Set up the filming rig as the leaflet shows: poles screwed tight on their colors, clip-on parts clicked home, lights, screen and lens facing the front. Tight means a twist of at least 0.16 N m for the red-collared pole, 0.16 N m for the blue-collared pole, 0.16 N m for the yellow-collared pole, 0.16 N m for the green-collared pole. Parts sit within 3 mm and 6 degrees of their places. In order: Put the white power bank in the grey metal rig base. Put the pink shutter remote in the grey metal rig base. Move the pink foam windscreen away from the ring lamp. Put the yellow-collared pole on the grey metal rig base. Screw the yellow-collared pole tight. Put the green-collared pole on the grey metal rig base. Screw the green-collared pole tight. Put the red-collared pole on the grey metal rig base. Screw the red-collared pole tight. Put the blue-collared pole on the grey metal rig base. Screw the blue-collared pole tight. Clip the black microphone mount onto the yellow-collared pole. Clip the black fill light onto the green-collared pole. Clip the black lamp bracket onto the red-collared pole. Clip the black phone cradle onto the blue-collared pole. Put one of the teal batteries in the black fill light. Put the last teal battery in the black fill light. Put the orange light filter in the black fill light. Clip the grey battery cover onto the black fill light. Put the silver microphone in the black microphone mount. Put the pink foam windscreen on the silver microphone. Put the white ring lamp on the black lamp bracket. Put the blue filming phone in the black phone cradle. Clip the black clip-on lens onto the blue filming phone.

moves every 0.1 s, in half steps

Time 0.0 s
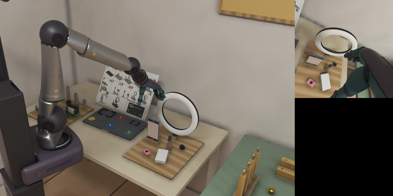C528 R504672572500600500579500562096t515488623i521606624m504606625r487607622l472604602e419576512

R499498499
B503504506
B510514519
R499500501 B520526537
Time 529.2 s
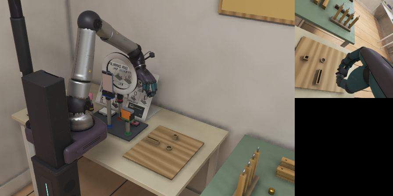C528 R504681610501600500566500425020t515529624i523564625m506564625r490543556l478542551e439580570

R447470523502440499500
R447470523502440499500
R447470523500440500500
R447470523500440500500
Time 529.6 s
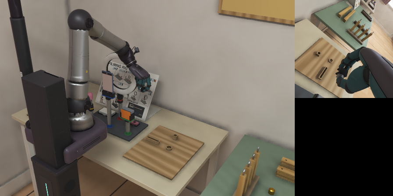C528 R495676614501600501589500454020t515529624i523564625m506564625r490543556l478542551e432577559

R445470524500440500500
R445470524502440499500
R445472524502440499500
R445470524501440502500
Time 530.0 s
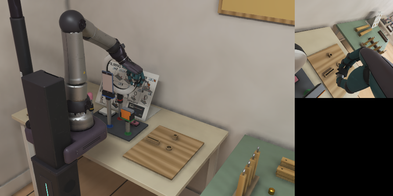C528 R485671619501600501599499488020t515529624i523564625m506564625r490543556l478542551e426575548

R445470524501442502500
R445468524501442502500
R443468525502442499500t501522493
R441468526502442499500
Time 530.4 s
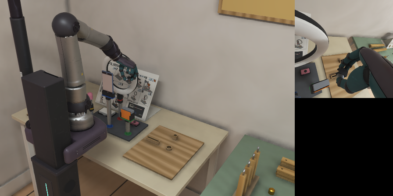C528 R476666623500600502597500523020t515529624i523564625m506564625r490543556l478542551e423576538

R439468527500442500500
R438466528501442502500
R437466530501444502500
R437466530501446502500
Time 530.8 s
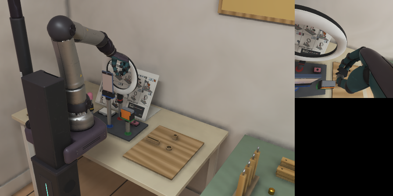C528 R465660629499600502584500555020t515529624i523564625m506564625r490543556l478542551e421577531

R435468531501450502500
R436472528503454501500
R439478527502460499500
R447486523500466500500
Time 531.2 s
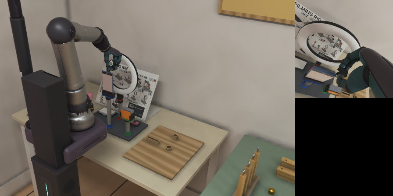C528 R454656634499600502565499576020t515529624i523564625m506564625r490543556l478542551e422577527

R455494521500474500500
R467506515501480502500
R478514509501488502500
R488514504
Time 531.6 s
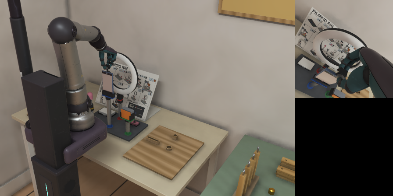C528 R447656637499600502554499584020t514529624i523564625m506564625r490543556l478542551e423577528

hold
hold
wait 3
R503500496
R505500497
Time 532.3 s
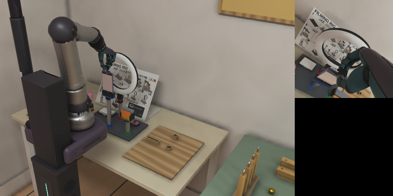C528 R446657638498600502553499585020t514529624i523564625m506564625r490543556l478542551e423577529

hold
hold
hold
R497502495509498495500t503522493m499490497
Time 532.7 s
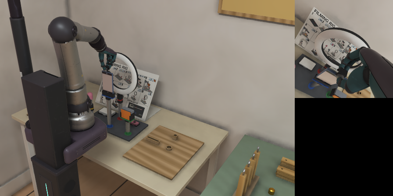C528 R447657638498600502553499585020t514529624i523564625m506564625r490543556l478542551e423577529

R496504493515500490500
R496506488522500486500
R496506488524500485500
R497506490524500485500
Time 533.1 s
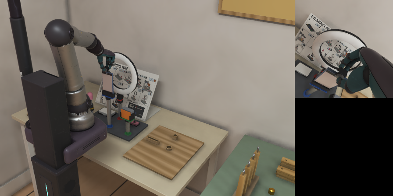C528 R446658637506599514553485584020t515529624i523564625m506564625r490543556l478542551e421578524

R495506491522500486500
R495508491520500487500e488506481
R495506491517500489500e518504482
R496506493513500491500e552500487
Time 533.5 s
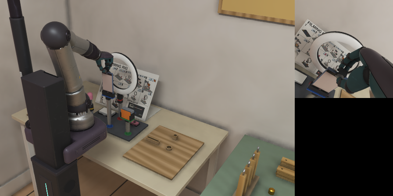C528 R446659636514596525551471581020t515529624i523564625m506564625r490543556l478542551e419579520

R498506496511500495500e557500493
R502506499507500496500
R502506499
R502506499
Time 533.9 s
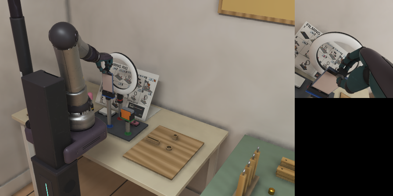C528 R446660636516594529550467580020t515529624i523564625m506564625r490543556l478542551e426579519

hold
R504502503
R505502504
R505500506
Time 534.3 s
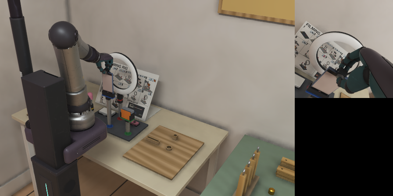C528 R446661636516594529550467580020t515529624i523564625m506564625r490543556l478542551e425579520

R505500506495500503500
R505498506485500510500
R508498507476500515500
R508500507472500519500
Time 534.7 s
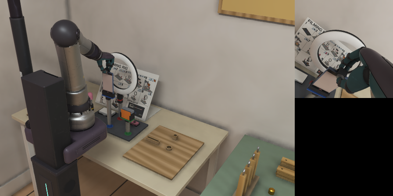C528 R447661637511597520552477582020t515529624i523564625m506564625r490543556l478542551e427578523

R506502508468500521500
R506504508468500521500
R505506504472500516500
R502508499
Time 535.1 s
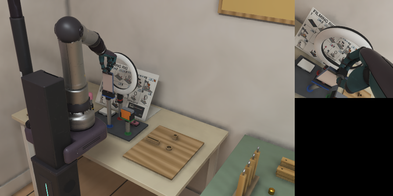C528 R447660638500600504554497584020t515529624i523564625m506564625r490543556l478542551e428577529

hold
R499508494
hold
hold
hold
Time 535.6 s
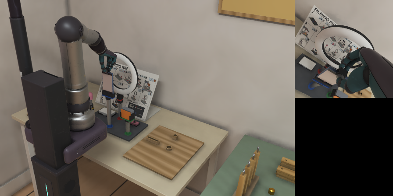C528 R447660638499600502553499585020t515529624i523564625m506564625r490543556l478542551e428576530

R501504497
R501500497
R501494497
R501490497
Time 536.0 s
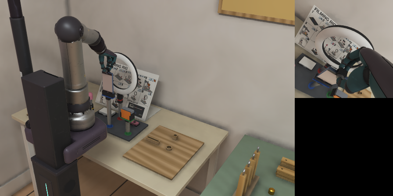C528 R447660638499600501554499584020t515529624i523564625m506564625r490543556l478542551e429577530

hold
hold
hold
hold
R500498496507500496500
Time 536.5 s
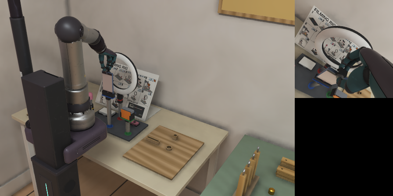C528 R447659638499600502554499584020t515529624i523564625m506564625r490543556l478542551e429577529

R498500492516498492500
R497500490521498489500
R496500488523498488500
R497500490523498488500
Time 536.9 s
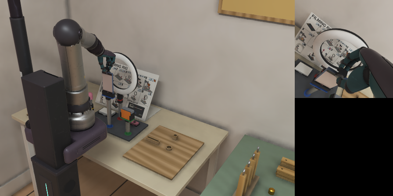C528 R446659637505599514552486584020t515529624i523564625m506564625r490543556l478542551e428578524

R497502490523498488500
R497504490523498488500e488508472
R496506493522498486500e490506480
Re487504489
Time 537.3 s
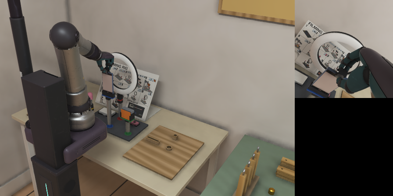C528 R446660636513596527550471582020t515529624i523564625m506564625r490543556l478542551e426579519

R498504496509500495500
R499504498e482500500
R501506497
R502504499
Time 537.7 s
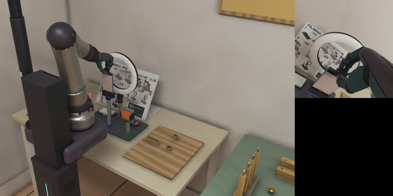C528 R446660636514595529549468581020t515529624i523564625m506564625r490543556l478542551e424579519

R504502503
R505500504
R505500506498500501500
R507500505490500507500
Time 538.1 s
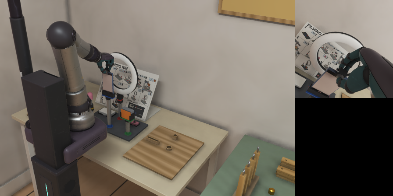C528 R447661637513595528550469581020t515529624i523564625m506564625r490543556l478542551e423579520

R508500507480500513500
R508498507473500518500
R506500508470500520500
R506502508468500521500
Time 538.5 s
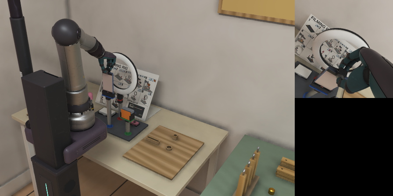C528 R447661638503599513552487584020t515529624i523564625m506564625r490543556l478542551e427578525

R505502509469498518500
R502502504478498514500
R499502498
hold
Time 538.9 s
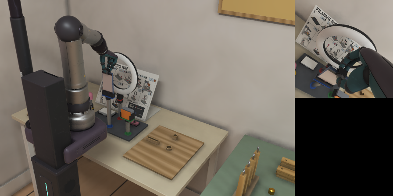C528 R447662638496600501552501585020t515529624i523564625m506564625r490543556l478542551e428576531

hold
hold
hold
R501506497t504530488i499485495m500486494
R501512497t505532486i498484494m500485493
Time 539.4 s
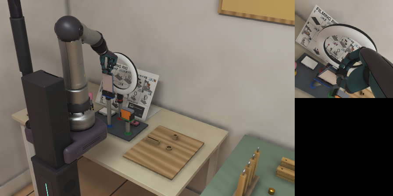C528 R447662638496600501552501585020t515529624i524563625m506564625r490543556l478542551e428576531

R501516497t505533486i498483494m500484493
R499518498m499484493
R501518497
R501520497
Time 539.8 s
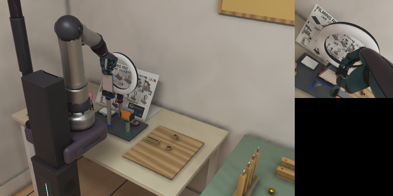C528 R447664638496600502552501585019t516529624i524564625m506563625r490543556l478542551e428576532

R501526497
R500530496
R500528496
R500528496
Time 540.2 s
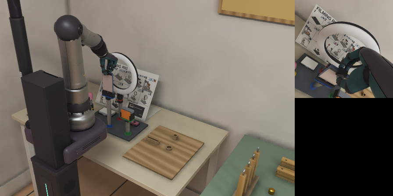C528 R447665638496600503552500586019t515529624i524563625m506563624r490543556l478542551e427576533

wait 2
R501522497
R500514496
R501508497
R501504497
R501498497
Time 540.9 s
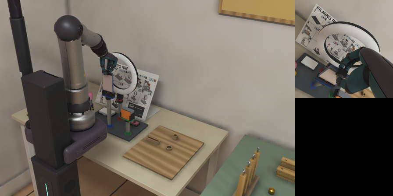C528 R447664638496600502552500585019t516529624i524563625m506563624r490543556l478542551e428576532

R501492497
R501486497
R499482498
hold
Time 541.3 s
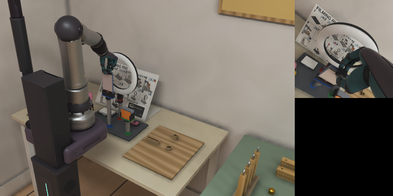C528 R447663638496600501552501585019t516529624i524563625m506563625r490543556l478542551e428576531

hold
R501496497
hold
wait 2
R501502497
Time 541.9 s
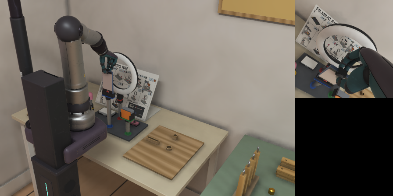C528 R447662638496600501552501585019t516529624i524563625m506563625r490543556l478542551e428576531

R499508498
R499512498
R499512498t502526491i498488496m499488495
R501508497t500509498i499496499m500496499
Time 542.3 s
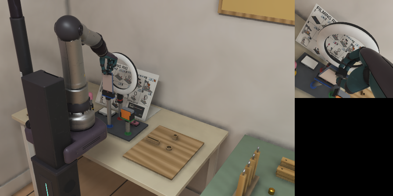C528 R447664638496600501552501585020t515528624i524563625m506563625r490543556l478542551e428576532

Rt500499500i500501500m500501500
Rt500497500i500503500m500503500
Rt500496500i500505500m500505500
Rt500492500i500510500m500510500r500498504l501499504
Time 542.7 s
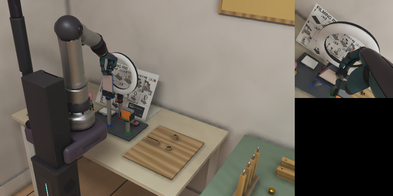C528 R447664638496600501552501585026t515525624i523567625m506566625r490543556l478542551e428576532

Ri500507500m500508500r500499503l500499503
Rt500496500r500498507l501498505
Rr500499504l500499503
Rt500501500r500500504l500500503
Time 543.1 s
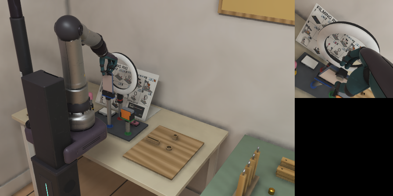C528 R447664638496600501552501585040t515519624i524573625m506574625r490541562l478539556e428576532

Rr500500502l500500503
R502494499r500500502l501500502
R502486499
R501478497r500500502l501500501
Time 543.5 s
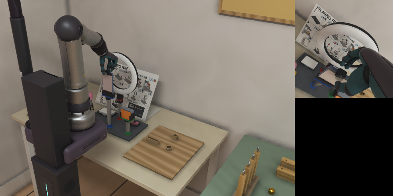C528 R447663638496600501552501585039t515520624i524573625m506574625r490541565l479539558e428576532

R501474497r500499501
R501472497r500499501
R500472500
R499478498
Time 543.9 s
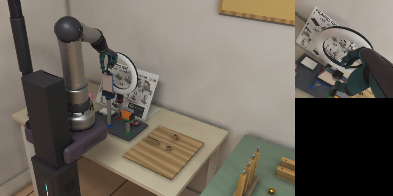C528 R447658638496600501552501585039t515520624i524573625m506574625r490540566l479539559e428577530

R501482497
hold
R502494499
hold
hold
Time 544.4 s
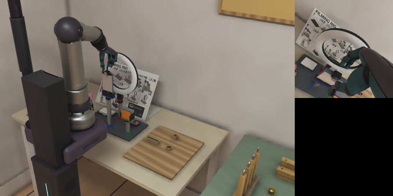C528 R447657638496600501552501585039t515520624i524573625m506574625r490540566l479539559e428577529

hold
R486498503t500494500i500507500m500506500
R466496508t500482500i500519500m500518500
R445494515t500481500i500519500m500519500
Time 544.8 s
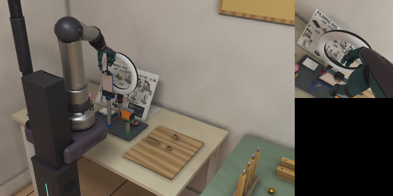C528 R444656639496600501552501585062t515509625i524586626m506586625r490540566l479539559e428577529

R430492521t500486500
R412490525
R398488530
R393488533
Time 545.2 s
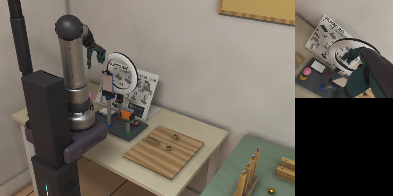C528 R429655644496600501552501585080t515499625i524594625m506594625r490540566l479539559e428576533

R393486533
R403488530
R412490525
R427492520
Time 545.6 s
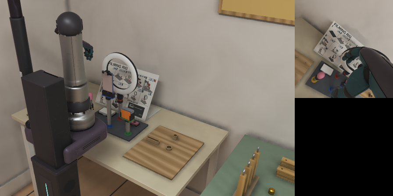C528 R414653649496600501552501585080t515499625i524594625m506594625r490540566l479539559e426575541

R438492516
R453492513
R464494509
R478496505
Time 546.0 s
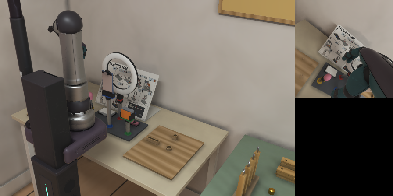C528 R403652652496600501552501585080t515499625i524594625m506594625r490540566l479539559e425575547

hold
hold
hold
hold
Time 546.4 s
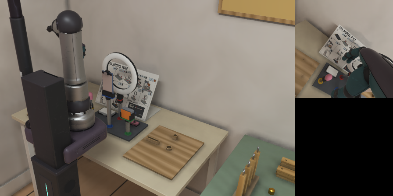C528 R403652652496600501552501585080t515499625i524594625m506594625r490540566l479539559e425575547

hold
hold
hold
hold
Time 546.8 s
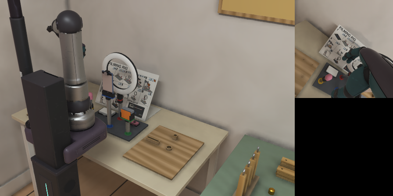C528 R403652652496600501552501585080t515499625i524594625m506594625r490540566l479539559e425575547

done
